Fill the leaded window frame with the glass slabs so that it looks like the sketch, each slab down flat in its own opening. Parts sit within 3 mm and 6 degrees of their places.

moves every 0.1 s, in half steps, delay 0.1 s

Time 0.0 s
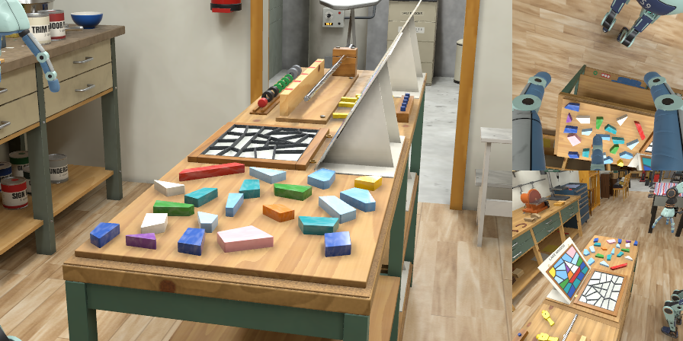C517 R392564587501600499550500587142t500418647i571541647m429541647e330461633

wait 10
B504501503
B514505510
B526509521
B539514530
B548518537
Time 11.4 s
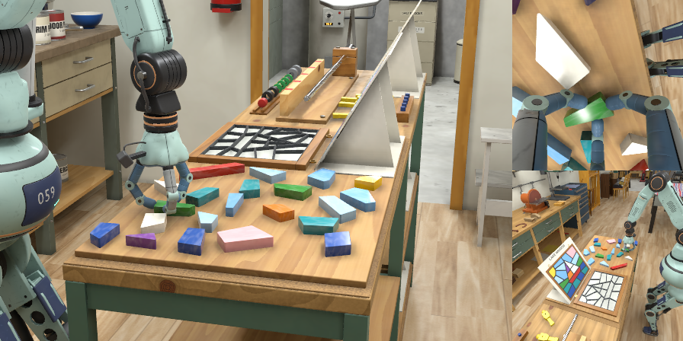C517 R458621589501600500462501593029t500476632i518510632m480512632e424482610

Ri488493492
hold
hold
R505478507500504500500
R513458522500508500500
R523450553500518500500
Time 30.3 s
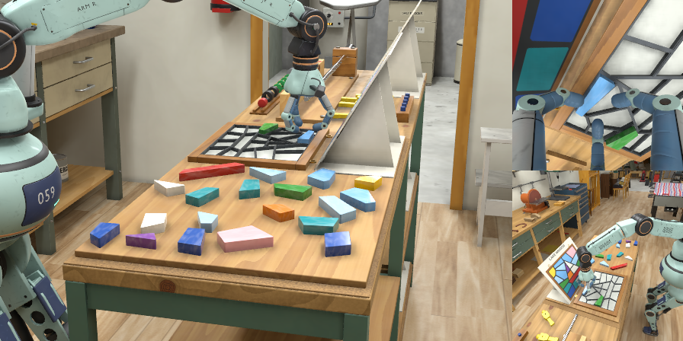C517 R528613707500600505402499519041t500471633i525515632m476514632e453524669

hold
R490496480500510500500t500505500i496498500m504497500
R479494455500524500500
R468488429500540502500i496498500
R460486410499554504500t500502499i497498499m503499499
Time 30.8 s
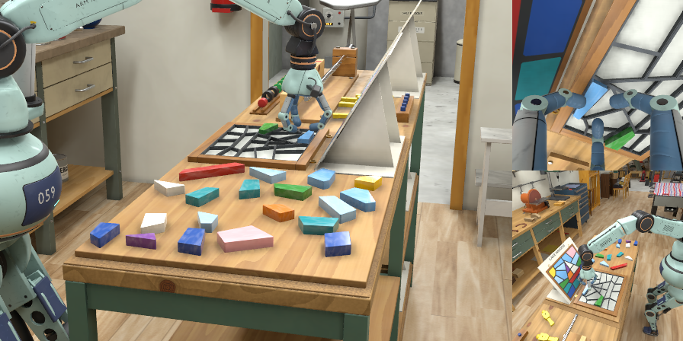C517 R525612700501600505405499531033t500475633i522513632m479512632e451514664

R456484401499562504500t500501500i499499500m501500500
R456482403498564502500t500502499i496497498m504498498
R457480407498566502500t500499501i500500501m499500501
R457480409499566504500t500500501m499500501
R461478414497564505500
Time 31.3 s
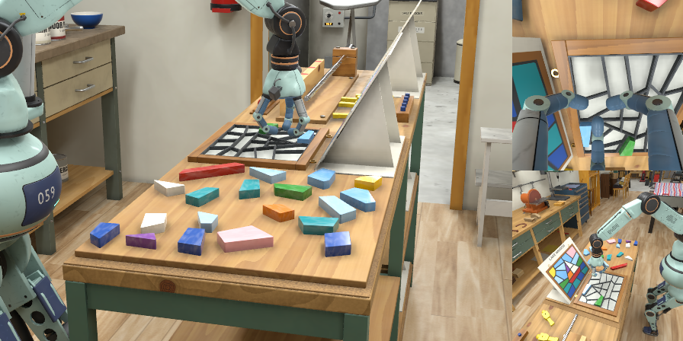C517 R513608674501600505439497579028t500477632i519511632m481511632e443496650

R463476418497564505500
R464476421499564504500
R464480421499564504500
R464484421497564505500
R466490421496566503500
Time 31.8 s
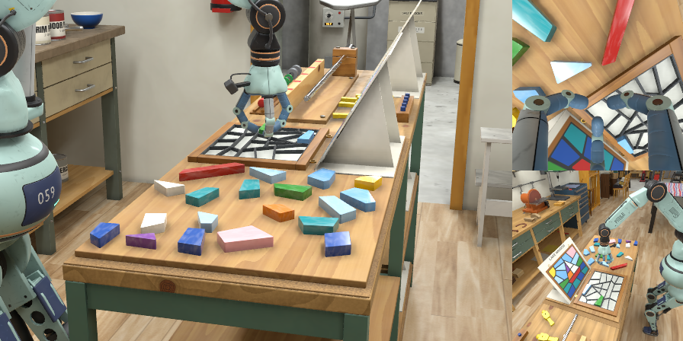C517 R502602652501600504496496600030t500477633i520512633m480511633e435485639

R466496421498566502500
R464502421498564502500
R464504421496564503500
R464504423496566503500
R464506423498566502500
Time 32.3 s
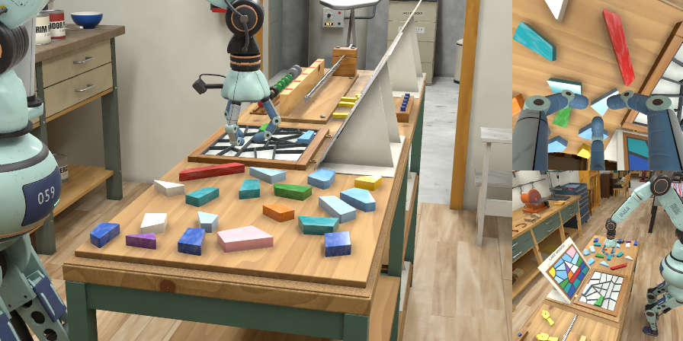C517 R493602630501600502556498583030t500477633i520512633m480511633e429480630

R464508421498566502500
R464510421498564502500
R464510420498564500500
R464510420498566500500
R462510422498564500500
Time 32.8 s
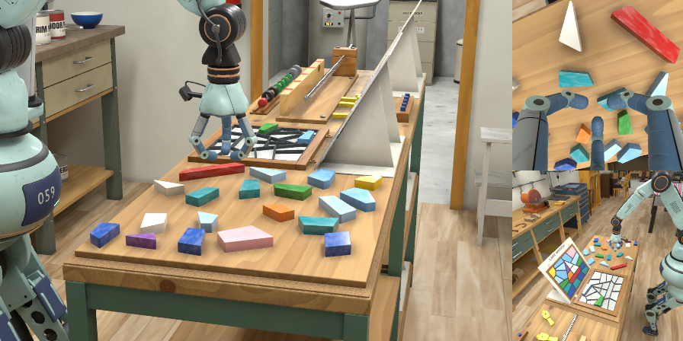C517 R483604608501600501594499535030t500477633i520512633m480511633e425479621

R462510420496564503500
R461512418498564502500
R461514416498564500500
R460514412498566500500
R458514411498566500500
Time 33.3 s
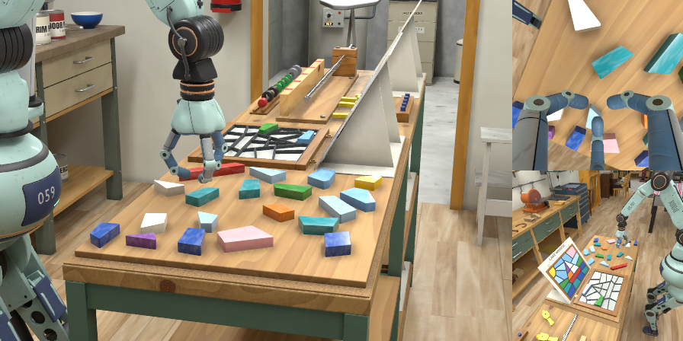C517 R472608586501600500597499474030t500477633i520512633m480511633e422480611

R457514407498566500500
R457516405498562500500
R455518405498560500500
R459516414498552500500
R468514429498540500500
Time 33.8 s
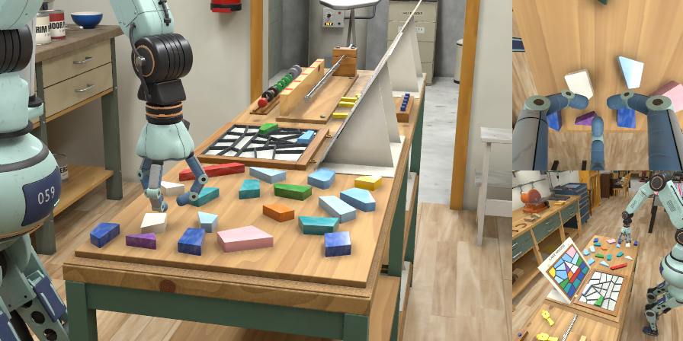C517 R460612560501600500565499424030t500477633i520512633m480511633e420484598

R478512453498526500500
R489510476498514500500
R496504489
R497502496
hold
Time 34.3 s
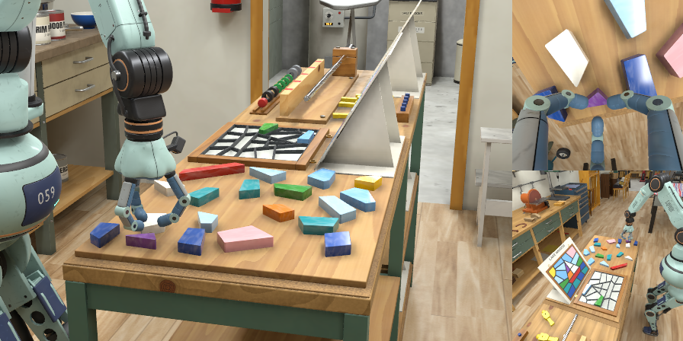C517 R456614551501600499551499414030t500477633i520512633m480511633e419486593

R500500500
hold
hold
R502512500
R502522498
R500526498
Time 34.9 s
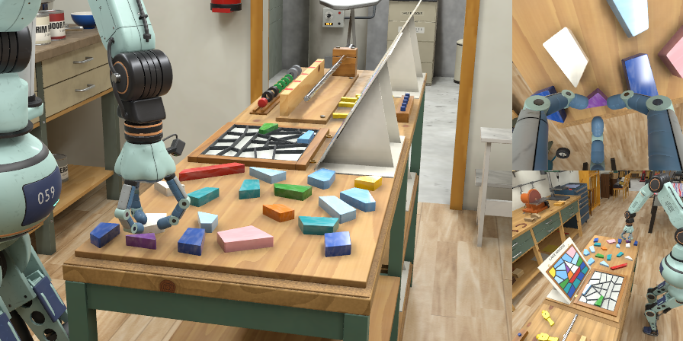C517 R456617550501600499551499414030t500477633i520512633m480511633e420487592

R500524500
R500518502
R500510500
hold
hold
